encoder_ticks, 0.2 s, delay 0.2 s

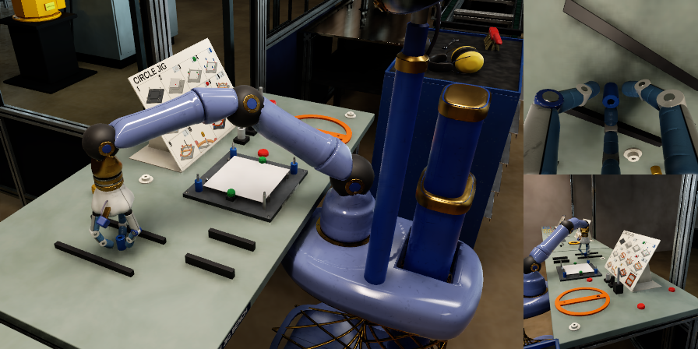R joints -25 49 40 57 -29 83 60, 482 403 29, 0 0 -100, 100 -3 0, 32, tips 0 -24 147, 21 12 146, -20 12 147. Torso joints 377. Base. Camera -184 1050 747, 36 -77 -53, -90 -43 0
1760,2601,2501,2696,1720,2993,2725,32,0,-24,147,21,12,146,-20,12,147,377,0,0,2048

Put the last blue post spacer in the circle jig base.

1760,2601,2501,2697,1720,2992,2725,20,0,-17,146,16,9,146,-15,9,146,377,0,0,2048
